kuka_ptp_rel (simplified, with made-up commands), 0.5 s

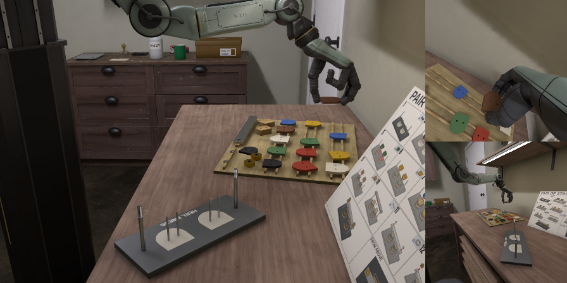R joints -43 30 67 -13 -62 21, 611 460 163, 1 0 -100, 91 41 1, 51, tips 20 20 149, 31 91 150, 8 89 150, -14 51 67. Torso joints 827. Base. Camera 1021 -597 452, -57 74 -35, 80 60 -2

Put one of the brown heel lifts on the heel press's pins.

PTP_REL {A1 10.86, A2 -10.01, A3 20.82, A4 20.13, A5 -9.72, A6 -33.00}
GRIP(36.2)
